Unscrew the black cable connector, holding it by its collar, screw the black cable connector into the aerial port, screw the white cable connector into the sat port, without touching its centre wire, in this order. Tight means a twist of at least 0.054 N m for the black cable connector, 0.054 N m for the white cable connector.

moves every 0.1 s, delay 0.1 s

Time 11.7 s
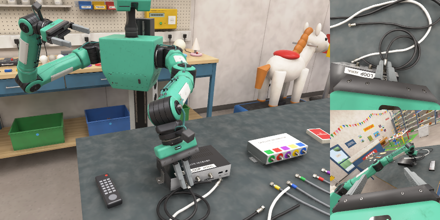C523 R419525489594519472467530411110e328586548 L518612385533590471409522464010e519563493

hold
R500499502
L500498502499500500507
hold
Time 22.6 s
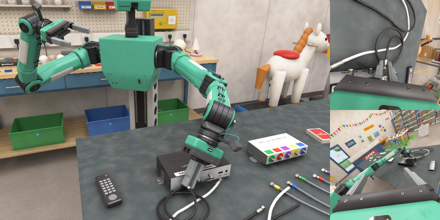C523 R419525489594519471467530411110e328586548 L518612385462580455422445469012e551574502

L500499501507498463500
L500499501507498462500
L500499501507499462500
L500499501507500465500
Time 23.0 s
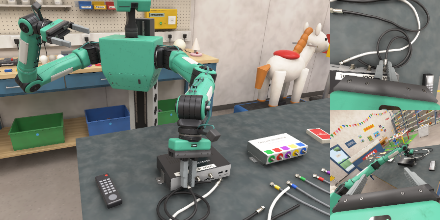C523 R419525489594519471467530411110e328586548 L518612385510593465407496463012e530564495

L500498501504500478500
hold
R502499501 L501498502499500499500
hold
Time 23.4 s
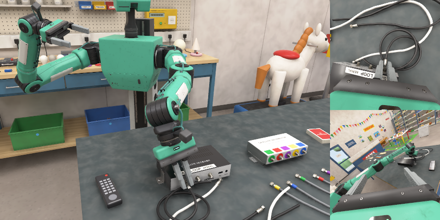C523 R419525489594519472467530411110e328586548 L518612385534590471410522464011e517563493

L500498501
L500498501
L500498501499501500500
hold
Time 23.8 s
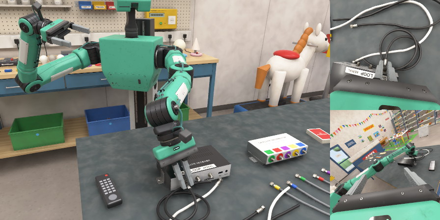C523 R419525489594519471467530411110e328586548 L518612385535589471410523463011e517563493

hold
hold
L500498501499500500510
L500498501499500500505
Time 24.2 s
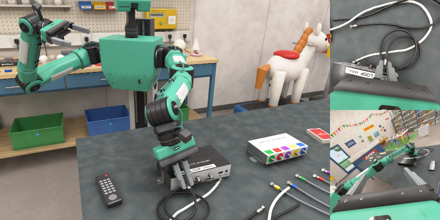C523 R419525489594519471467530411110e328586548 L518612385534589471410523464011e517563493

hold
hold
L500500504499500503500
L500500504498500511500
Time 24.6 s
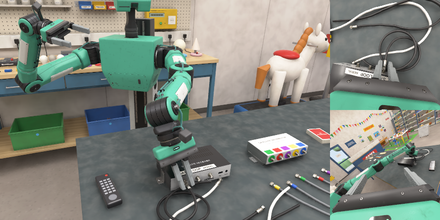C523 R419525489594519471467530411110e328586548 L518612385533589470409522464016e518563493

R500499501 L501500503496500519500
L501499503496500523500
L500498503496500522491e533505506
L499498502497500514500
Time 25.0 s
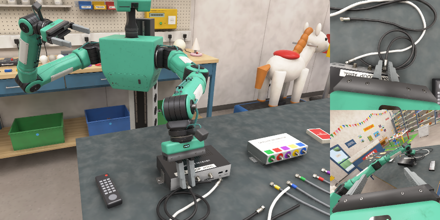C523 R420525489594519471467530411110e328586548 L518612385507593464407493463011e535565496

L500498502499500506500
R499499502
L499499502501500497500
L500499502502500487500
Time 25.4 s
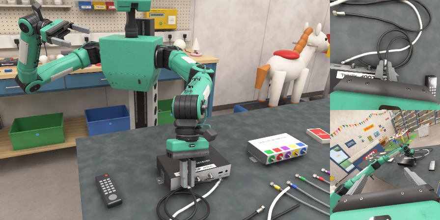C523 R419525489594519471467530411110e328586548 L518612385503593464408489463010e536565496

L500499502504500478500
L500499502505500473500
L500499502504501475506
L500498502502501485500
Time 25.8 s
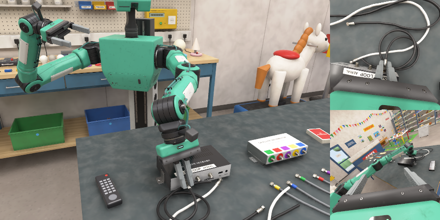C523 R419525489594519471467530411110e328586548 L518612385534589470410523464017e518563493

hold
L501498503500500499500
L501499503499500503500
L499500503497499515500
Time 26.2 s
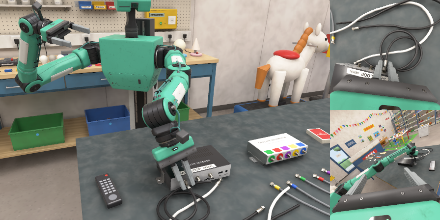C523 R419525489594519471467530411110e328586548 L518612384537588471410526465016e515563493

L501500504495499527500
L502500504494500533500
L501499503494501534500e549513509
L499499502494501535500
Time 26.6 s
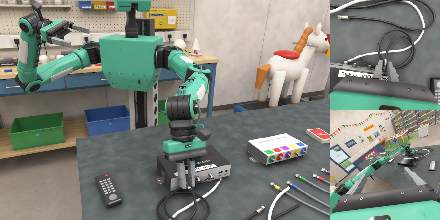C523 R420525489594519471467530411110e328586548 L518612385499593463408485464016e538567497

L498498501494502535500
L499499501494503535500
L499498501494503531491
L500498502495501519500
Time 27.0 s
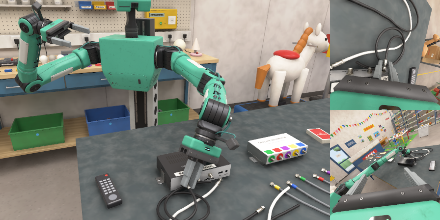C523 R419525489594519471467530411110e328586548 L518612385457578455425441470012e551576502

hold
L499498502500500501500
L499498502501500497500
L499499502503499485500
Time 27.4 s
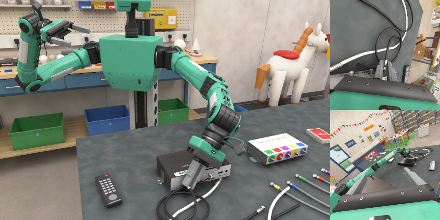C523 R419525489594519471467530411110e328586548 L518612385453575454428437471011e552578503

L500499502505498473500e477475489
L500499502506498468500
L500499502506498467500
L500499502506498467500
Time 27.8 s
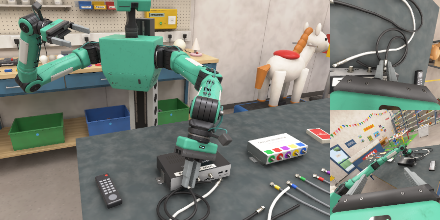C523 R419525489594519471467530411110e328586548 L518612385490592461410475465011e542568498

L500499502506499467500
L500499502506500467500
L500498502505501470510
L500498502503500481506
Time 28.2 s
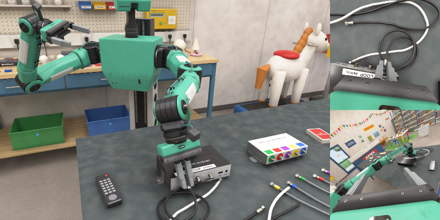C523 R419525489594519471467530411110e328586548 L518612385533589470409522464012e519563493

hold
hold
L501499504499500504500
L500500504497500515500
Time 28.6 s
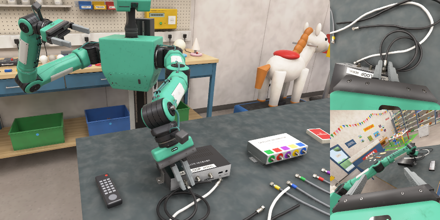C523 R419525489594519471467530411110e328586548 L518612385537588471410526464016e514563493

L501500503495500527500
R502499501 L502500503494500533500e557507507
L500499503494501534500
L498499502494501535500
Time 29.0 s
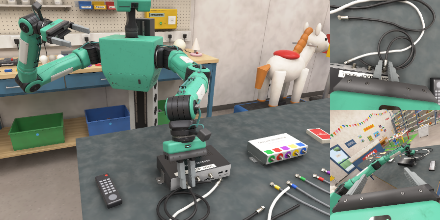C523 R420525489594519471467530411110e328586548 L518612385499593463408485464016e539566497

L498499501494502535500
L499499501494503535500
L499498502494503531491
L500498502496502520500
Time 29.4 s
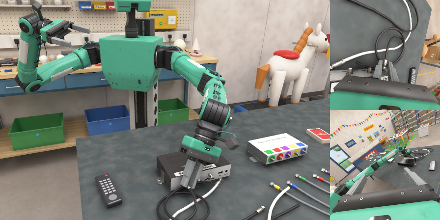C523 R420525489594519471467530411110e328586548 L518612385457578455425441470011e552576502

hold
L499498502499500501500
R498499502 L499499502500499496500
L499500502503498485500
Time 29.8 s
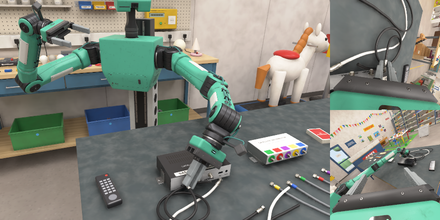C523 R419525489594519472467530411110e328586548 L518612385453575454428437471010e553578503

L499500502506498473500
R499500501 L499500502507498467500
L500500502506498466500
L500500502506499467500e451479485
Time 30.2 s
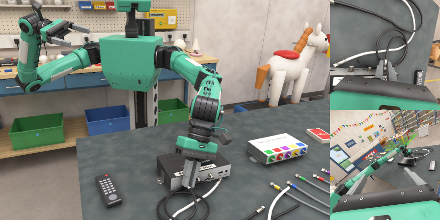C523 R419525489594519471467530411110e328586548 L518612385490592461410475464010e542568498

L500500502506499467500
L500500501506500466500
L500500501505501469500
L500499502503500482500
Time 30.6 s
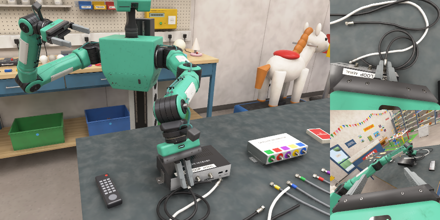C523 R419525490594519471467530411110e328586548 L518612385534589470409523464010e517563493

L500499502501500494500
hold
L501499502
R500499501
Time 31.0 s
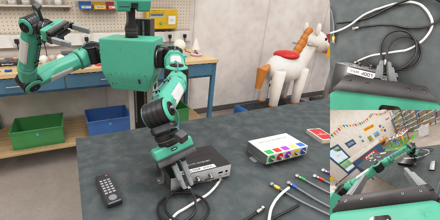C523 R419525489594519471467530411110e328586548 L518612385539588472411528465010e512563493

hold
L500499502499500500506
hold
hold
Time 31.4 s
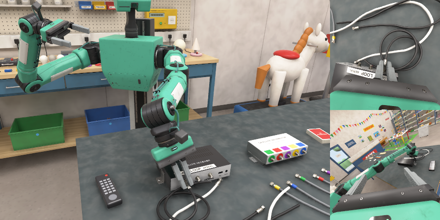C523 R419525489594519471467530411110e328586548 L518612385539588471411528464016e512563493

hold
L500499504499500503500
R500499502 L501500504497500515500
L501501504495499527500
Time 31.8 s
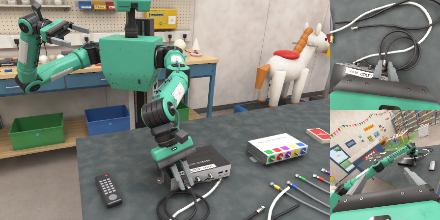C523 R419525489594519471467530411110e328586548 L517612384532590470409520464016e519563493

L502500503494500534500
L500499502494501535500e550512511
L499499502494501535500
L498499502494502534500
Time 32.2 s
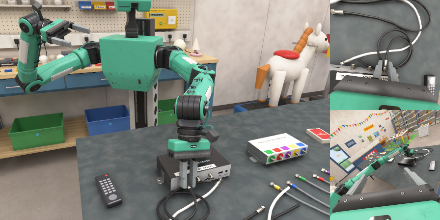C523 R419525489594519471467530411110e328586548 L518612385488591461411472464016e543568498

L498499502493503534500
L499498501493503532491
L500498501496501520500
hold
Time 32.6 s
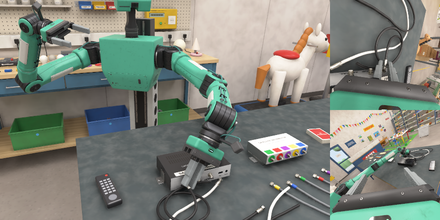C523 R420525489594519471467530411110e328586548 L518612385452575454428436471010e553578503

hold
L499499501500500497500
L500499502503499486500
L500499502505498473500
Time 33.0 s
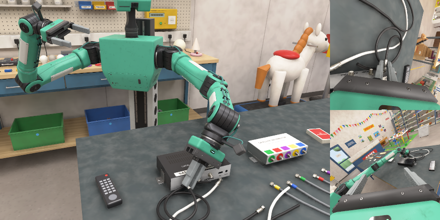C523 R420525489594519471467530411110e328586548 L518612385458579455424442470010e551576502

L500499502506498467500
L500499502506498467500
L500499501506499467500
L500499501505499467500
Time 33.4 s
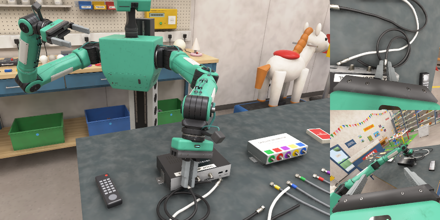C523 R419525489594519471467530411110e328586548 L518612385496593462409481464010e542568498

L500499501505500466500
L500498501505501470510
L500498501503501482506
L500498502
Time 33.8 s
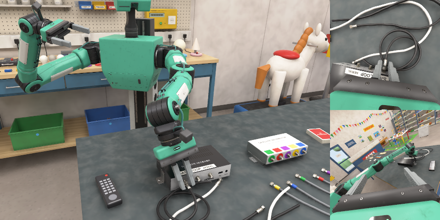C523 R419525489594519471467530411110e328586548 L518612384538588471410527465016e513564493

L503498504499500499500
L501499504499500503500
L500500503497499515500
Re501500499 L499500503495499527500e550501504
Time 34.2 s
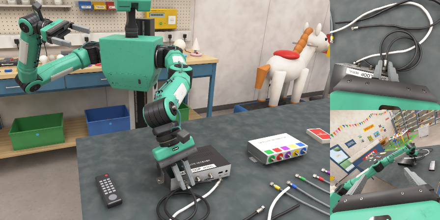C523 R419525489594519471467530411110e328586548 L517612384531590469409519464017e519564493

L502500503494500533500
L500499503494501534500
L499499502494501535500
L498499502494502535500
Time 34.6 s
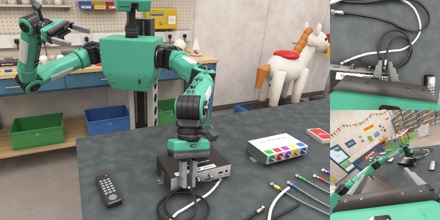C523 R419525489594519471467530411110e327586549 L518612385494592461409479464016e538566497

L498499502494503535500
L499499502494503531491
L500499501496502519500
L499498501498501507500
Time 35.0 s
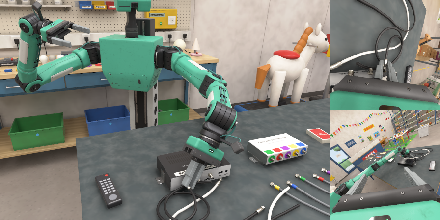C523 R420525489594519471467530411110e327586548 L518612385452575454428437471011e552578503

hold
L499499501500499497500
L500499502503498485500
L500499502505498473500
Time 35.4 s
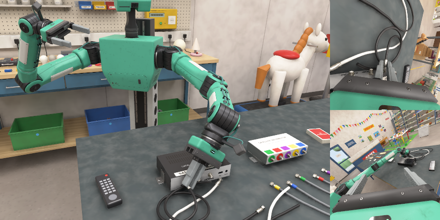C523 R420525489594519471467530411110e328586548 L518612385458579455424443470010e551576502

L500499501506498468500e466471485
L500499501506498467500
L500499501505498467500
L500499501505499467500
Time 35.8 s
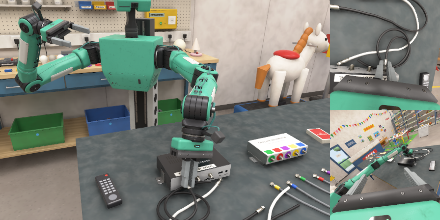C523 R419525489594519471467530411110e328586548 L518612385502593464408487463010e537565496

L500499501505500467500
L500498501505501470510
L500498501503501481506
hold
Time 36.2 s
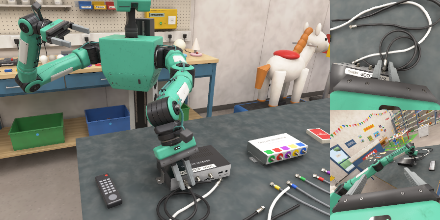C523 R419525489594519471467530411110e328586548 L518612384538588471410527465016e513563493

hold
L501499504499500503500
L500500504497499515500
L500501504495499527500
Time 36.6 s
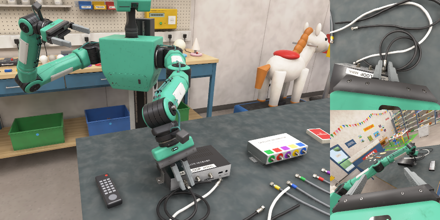C523 R419525489594519471467530411110e327586549 L517612384532590469409520464016e519563493

R502499501 L502500504494500533500
L500499502494501535500
L499499501494501535500e541516512
L498499501494502535500
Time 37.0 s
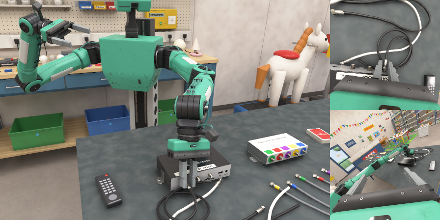C523 R419525489594519471467530411110e327586548 L518612385488591461411473464016e542568498

L498499502494503535500
L499498502494503531491
L500498501495502519500
hold
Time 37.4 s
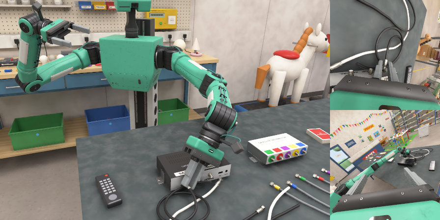C523 R420525489594519471467530411110e328586548 L518612385452575454428437471011e552577503

L500498501499500502500
L500498501501499497500
R499499502 L500499502503498485500
L500499502505498473500
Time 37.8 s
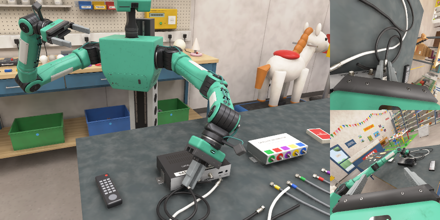C523 R420525489594519471467530411110e328586548 L518612385458579455424443470010e551575502

L500499502506498468500
L500499501506498467500
L500499501506499466500
L500499501505499466500
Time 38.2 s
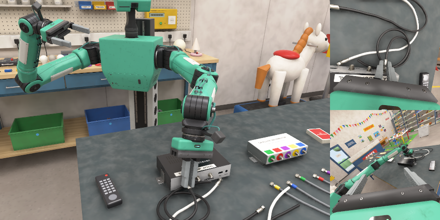C523 R419525489594519471467530411110e328586548 L518612385501593464408487464010e536566496

L500499501505500467500
L500499501504501470510
L500498501503501482506
L500498502501500494500
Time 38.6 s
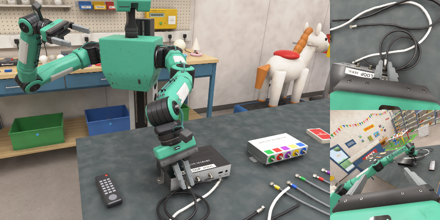C523 R419525489594519471467530411110e328586548 L518612384538588471410527465019e513564493

hold
L501499504499500503500
R501499501 L500501504497500514500
L500501504495499527500e558503504
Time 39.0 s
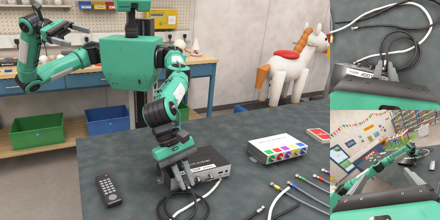C523 R419525489594519471467530411110e327586548 L517612384532590470409520464017e519564493

L502500503494500533500e559506507
R501499502 L500499502494501535500
L498499502494501535500
L498499502494502535500
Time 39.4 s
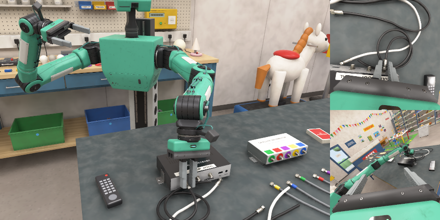C523 R419525489594519471467530411110e327586549 L518612385488591461411472464016e542568498

L499499502493503534500
L500499502494503531491
L500498501496502520500
hold
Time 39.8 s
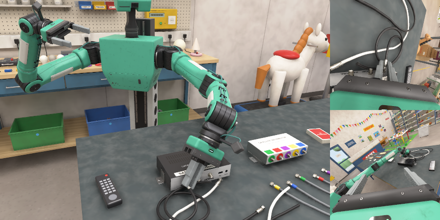C523 R420525489594519471467530411110e327586548 L518612385453576455427438471011e551576502

hold
hold
hold
L500499502502498486500
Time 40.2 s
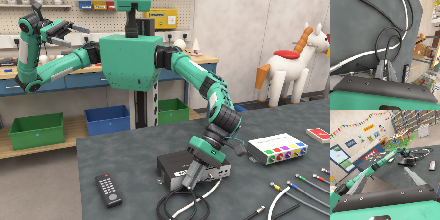C523 R419525489594519471467530411110e328586548 L518612385451574454429436472010e552578503

L500499502505497473500e479475489
L500499502506497466500
L500499502506497466500
L500499501505498466500
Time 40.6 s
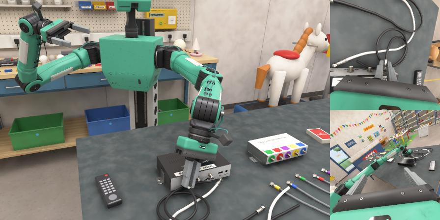C523 R419525489594519471467530411110e328586548 L518612385489591461410474464010e542568498

L500499501505499467500
L500499501505500467500
L500498501505501468506
L500498502503501479500
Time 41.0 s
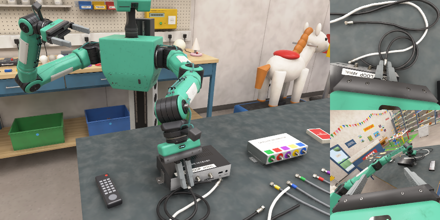C523 R419525489594519471467530411110e328586548 L518612385533589469409521464017e519563493

L500498503500500495500
L503499503497499513500
L502500503496500526500
L501500503495500533500e551506507
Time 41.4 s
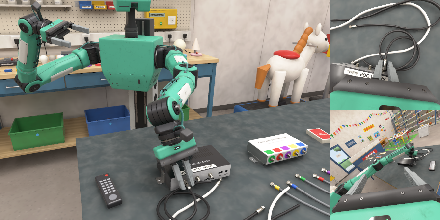C523 R419525489594519471467530411110e327586548 L518612385523591467408510463016e527564494

L499500502494500535500
L498499502494501535500
L498499502494502535500
L498499501494503534500
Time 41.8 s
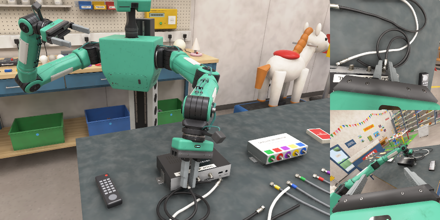C523 R419525489594519471467530411110e327586549 L518612385483590459412468465016e543568498

L499499501494503532491
L499499501496502521500
hold
L500498501499500501500
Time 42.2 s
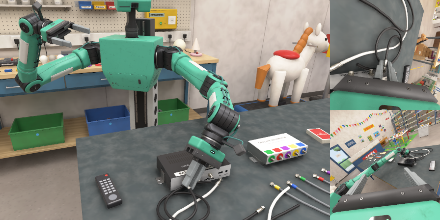C523 R420525489594519471467530411110e327586548 L518612385451574454429436471011e552578503

L500498502500500498500
L500499502502499486500
L500499502505498474500
L500499502506497467500
